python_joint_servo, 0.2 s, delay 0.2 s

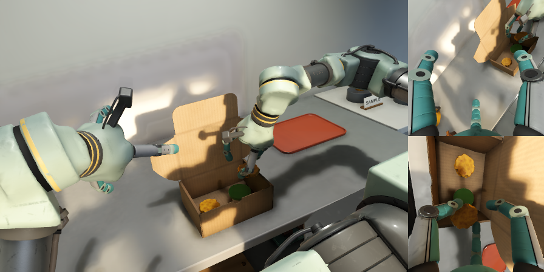R joints 99 5 -84 106 -133 101 -86, 459 113 120, 34 23 -91, 88 -43 21, 53, tips 0 -36 147, 26 15 146, -31 19 147. L joints 25 71 36 125 -113 110 -118, 389 383 295, 74 -45 -50, -53 -85 -2, 142, tips 0 82 147, 71 -41 147, -71 -41 147. Torso joints 266. Base. Camera -84 423 554, 81 -32 -48, -42 -90 -10
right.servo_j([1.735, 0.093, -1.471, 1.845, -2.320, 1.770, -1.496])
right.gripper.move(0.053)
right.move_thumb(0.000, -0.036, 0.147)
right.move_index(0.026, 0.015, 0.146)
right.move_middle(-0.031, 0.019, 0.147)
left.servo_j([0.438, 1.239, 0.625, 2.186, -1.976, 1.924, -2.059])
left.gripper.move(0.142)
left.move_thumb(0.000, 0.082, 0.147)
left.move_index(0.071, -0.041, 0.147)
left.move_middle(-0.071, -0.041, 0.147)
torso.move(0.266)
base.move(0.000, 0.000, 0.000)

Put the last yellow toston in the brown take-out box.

right.servo_j([1.654, -0.155, -1.538, 1.565, -2.400, 1.687, -1.447])
right.gripper.move(0.038)
right.move_thumb(0.000, -0.031, 0.146)
right.move_middle(-0.027, 0.013, 0.145)
left.servo_j([0.439, 1.238, 0.624, 2.188, -1.976, 1.923, -2.057])
